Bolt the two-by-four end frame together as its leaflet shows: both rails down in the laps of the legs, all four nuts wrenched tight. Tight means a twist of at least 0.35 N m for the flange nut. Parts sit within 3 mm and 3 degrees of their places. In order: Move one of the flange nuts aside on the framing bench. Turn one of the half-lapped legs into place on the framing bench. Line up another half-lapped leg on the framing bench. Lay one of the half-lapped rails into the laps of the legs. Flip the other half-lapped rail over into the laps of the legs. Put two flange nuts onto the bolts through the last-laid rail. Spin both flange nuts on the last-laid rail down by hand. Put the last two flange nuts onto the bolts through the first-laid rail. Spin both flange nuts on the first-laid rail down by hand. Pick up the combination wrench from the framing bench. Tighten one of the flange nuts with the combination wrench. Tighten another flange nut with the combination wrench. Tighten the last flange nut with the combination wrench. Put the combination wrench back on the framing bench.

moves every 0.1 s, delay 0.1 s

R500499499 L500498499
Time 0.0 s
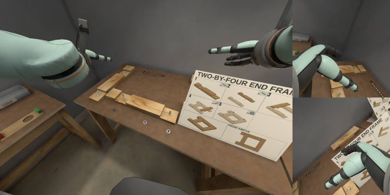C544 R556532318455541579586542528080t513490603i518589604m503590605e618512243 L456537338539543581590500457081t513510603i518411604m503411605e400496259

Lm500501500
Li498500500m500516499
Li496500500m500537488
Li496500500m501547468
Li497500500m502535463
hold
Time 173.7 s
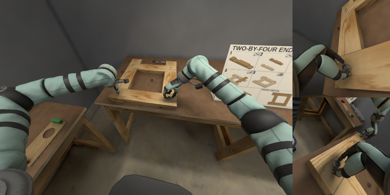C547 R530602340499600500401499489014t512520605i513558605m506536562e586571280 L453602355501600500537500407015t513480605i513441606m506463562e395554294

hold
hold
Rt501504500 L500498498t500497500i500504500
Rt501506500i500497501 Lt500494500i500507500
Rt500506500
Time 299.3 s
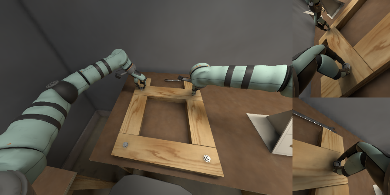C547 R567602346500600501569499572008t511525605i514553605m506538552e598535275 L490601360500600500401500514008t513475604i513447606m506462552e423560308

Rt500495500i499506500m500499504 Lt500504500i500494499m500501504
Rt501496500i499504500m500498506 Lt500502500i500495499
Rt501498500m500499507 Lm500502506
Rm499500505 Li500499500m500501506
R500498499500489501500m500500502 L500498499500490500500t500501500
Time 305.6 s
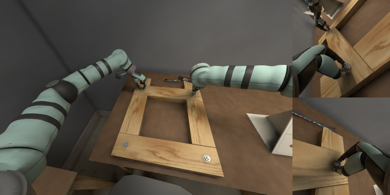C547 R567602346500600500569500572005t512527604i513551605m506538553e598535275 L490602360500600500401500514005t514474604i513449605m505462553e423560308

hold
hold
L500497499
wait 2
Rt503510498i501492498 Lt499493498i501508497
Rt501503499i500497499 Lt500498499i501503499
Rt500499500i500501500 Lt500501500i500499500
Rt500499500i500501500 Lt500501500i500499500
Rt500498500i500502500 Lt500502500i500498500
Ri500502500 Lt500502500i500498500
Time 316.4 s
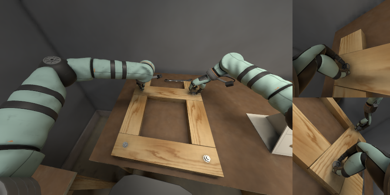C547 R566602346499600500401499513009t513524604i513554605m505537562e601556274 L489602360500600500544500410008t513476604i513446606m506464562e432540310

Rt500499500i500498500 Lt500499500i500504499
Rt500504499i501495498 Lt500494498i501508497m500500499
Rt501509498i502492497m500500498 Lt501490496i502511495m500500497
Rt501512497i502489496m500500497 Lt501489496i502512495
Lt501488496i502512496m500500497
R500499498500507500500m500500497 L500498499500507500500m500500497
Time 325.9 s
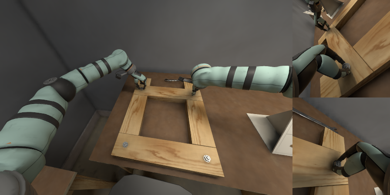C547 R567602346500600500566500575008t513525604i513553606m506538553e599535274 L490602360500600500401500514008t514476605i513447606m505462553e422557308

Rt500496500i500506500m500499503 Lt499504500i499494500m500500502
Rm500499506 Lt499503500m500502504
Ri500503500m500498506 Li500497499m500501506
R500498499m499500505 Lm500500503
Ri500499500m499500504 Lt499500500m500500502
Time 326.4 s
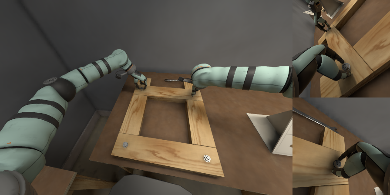C547 R567603346500600500566500575014t513521604i513559605m506536558e599535274 L490602360500600500401500514014t514479605i513442606m505464557e422557308

Lm500500502
R500498499500489500500e505502497 L500498499500489500500m500500504
R500497499500470500500 L499497499500470500500
R500496499500458500500 L499496498500457500500e474482492
R500497498500454500500 L500497498500454500500
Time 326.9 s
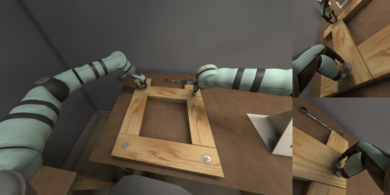C547 R567602346500600500548500588014t513520604i513558605m505536562e604536271 L490602360499600500400499492014t513480605i513442605m505464562e417556306

R501498498500453501500 L500497498500453500500
R501499499500453501500 L500498498500454499500
R501499500501453501500 L500499499500454499500
R500499500501453501500 L500499499500453500500
R500499500500454501500 L499498499500453500500
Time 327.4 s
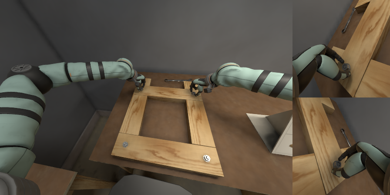C547 R566602346501600499462501592014t513520604i513558605m505536562e613542264 L489602360500600499444499417014t513480605i513442605m505463562e412543305

R500499499500454501500 L499498499500453500500
R499499499500453501500 L500499499500452501500
R499500499500453501500 L500500499500452501500
R499501498500464501500 L499500498500464501500
R498500498500483500500 L499499498500483502500
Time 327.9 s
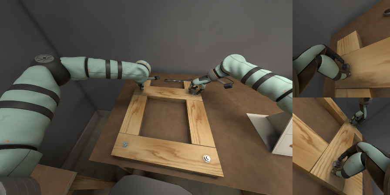C547 R566603346499600500402499522014t513520604i513558605m505536562e605555271 L489602360501600500536500407014t513480605i513442605m505463562e428539309

hold
hold
R500498498500500499500 L500498498500500500500
hold
hold
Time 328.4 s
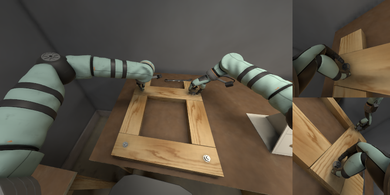C547 R566603346500600500401500513014t513520604i513558605m505536562e602556274 L489602360500600500544500410014t513480605i513442605m505463562e433538310

hold
Rt500502500i500497500 Lt500497500i499501500
R499498498t500504500i500495500 Lt500495500i499503500
Lt500495500i500504500
Rt500504500i500495500 Lt500495500i500504500
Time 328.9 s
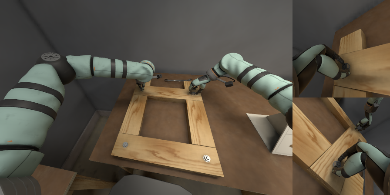C547 R566603346500600500401500513010t513523604i513555605m505536562e601556274 L489602360500600500544500410010t513476605i513443605m505463562e433538310

Rt500499500i500495500 Lt500496500i500504500
Rt500499500i500498500 Lt500501500i500504500
Rt500504499i500496498 Li500504500
Rt500507498i500493497m500500498 Lt500497499i500501500
Rm500500497 Lt501492498i501505498m500500499
Rt500506499i501495499 Lt501488497i502509497m500500497
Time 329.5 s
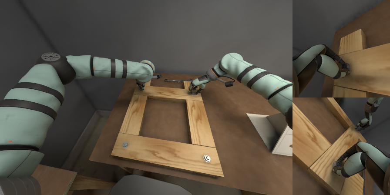C547 R566603346500600500401500513006t513524604i513551605m505536561e602556274 L489602360500600500544500410007t513475605i513448605m505463562e433538310

R500499499500502500500t500507499i501494499m500500497 L500499499500502500500t501487496i502510496
R500499499500513500500t500504499i500496499 L500499499500513500500m500500497
R500499499500525500500t500504499m500500497 L500499499500525500500i501510497m500500497
R500499499500530500500t501506498i501495498 L499499500500531500500t501489497
R500499499501531500500t501507498i501493498m500500497 L500498500500532499500i501510497m500500497e475506494
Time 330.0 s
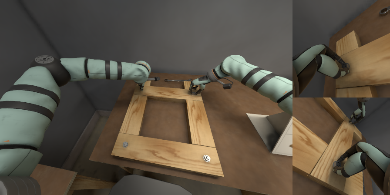C547 R566603347500600500407500538006t512525604i513551605m505537557e606555271 L489602360499600500520500402004t513473604i513448605m506463558e428539309

R501499499501532500500t501508498 L500498500500531499500
R501499499500532501500t502509498i501492498m500500498 L500499500500531500500
R501499499500531501500t502510498i501490497m500501498 L500498499501532499500m500500498
R501500499500531500500 L500498499501532499500
R500500498500531500500t502511497e498480501 L500499500500531500500
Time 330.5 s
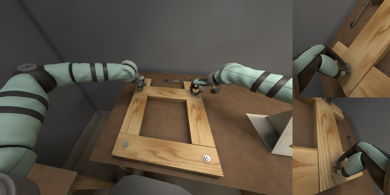C547 R567603347500600500445500584006t512525604i513550605m505537554e614548264 L490603360500600500460500408005t513473604i513448605m506463555e415543306

R501500498500531500500i502490497 L500498500500531500500m500499498
R501500498500531500500 L501498499500531499500
R501500498500531500500 L501499499500531499500
R500500498500531500500 L501498499500531500500
R500500498500531499500 L501498499500531500500
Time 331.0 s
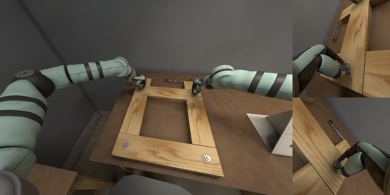C547 R567603347499600500496500600005t512526604i514551605m505538553e612539265 L490603360500600500418500442005t514473605i513449605m506462553e412547305

R500500498499531499500 L501499499500532500500
R501500498499531500500 L501499499500532500500
R501500498499531500500 L501499498500532500500t498488496
R500500498499529499500 L501499498500529500500
R500500498500518499500 L501499498500518501500
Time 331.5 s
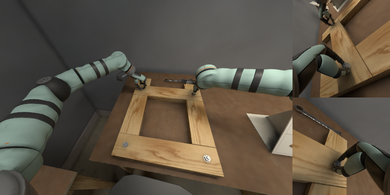C547 R567603347499600501557500582005t513526604i514551605m505538553e604537272 L490603360501600500400501504005t514473604i513448605m506462553e419556307

L501498498500507501500
R500500498499501500500
hold
hold
Rt502508498i500492498 Lt499492498i501508498
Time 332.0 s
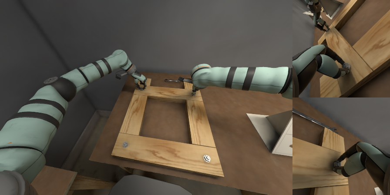C547 R567603346500600501566499575005t513526604i514550605m505538553e600536274 L490602360500600500401500515005t514473604i513448605m506462553e423557308

Rt501503499i500497499 Lt500497499i501503499
Rt500499500i500501500 Lt500501500i500499500
Rt500499500 Lt500501500i500499500
Rt500498500i500502500 Lt500501500i500498500
Rt500498500i500503500 Lt500502500i500498500
Rt500495500i500505500 Lt500504500i500496500
Rt500496500 Li500498500
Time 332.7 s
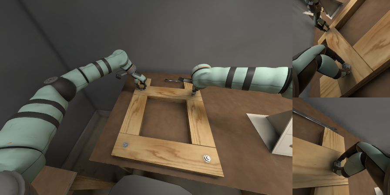C547 R567603346500600500566500575009t513524604i514553605m505538553e600536274 L490602360500600500401500515008t514475605i513446605m506462553e423557308

Rt500498500 Lt500503500i500498500m500501503
Ri500502500m500499504 Lm500501506
R500498499500497500500m500500505 L500498499500496500500t499501500i500499500m500502506
R500497499500480500500i499501500m500500505e512502492 L500498499500480500500i500499500m500500505
R500497499500462500500m500500505 L500497499500462500500m500500504e474486492
